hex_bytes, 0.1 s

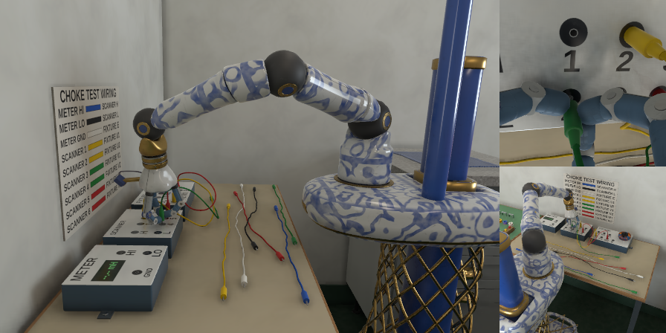R -213 341 924, 6 98 20, 39 -21 90, 6, tips 0 -20 134, 6 1 130, -6 4 131. Base. Camera 1210, 1 21 98, 100 -3 0

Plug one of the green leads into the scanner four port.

8027FB817800800800FFF8008008007EC7FE7ED80F7F97F1800800800
